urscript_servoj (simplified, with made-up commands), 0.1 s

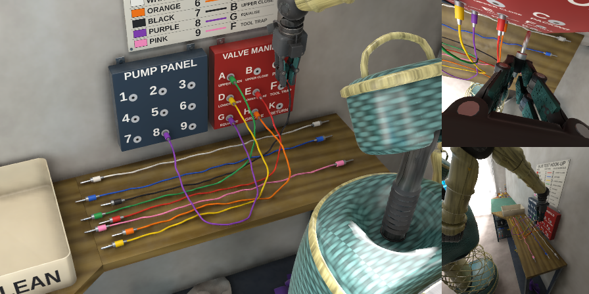R joints 154 21 12 102 -30 -55 30, 736 -289 1095, 5 -1 -100, -20 -98 1, 14. Torso joints 589. Base. Camera -369 601 2007, 65 -40 -64, -52 -86 1
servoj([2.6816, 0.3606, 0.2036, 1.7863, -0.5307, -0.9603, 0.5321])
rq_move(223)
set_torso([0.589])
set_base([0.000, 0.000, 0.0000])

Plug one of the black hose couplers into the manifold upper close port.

servoj([2.6553, 0.3307, 0.2448, 1.7772, -0.5178, -0.9533, 0.5301])
rq_move(239)
set_base([0.000, 0.000, -0.0001])
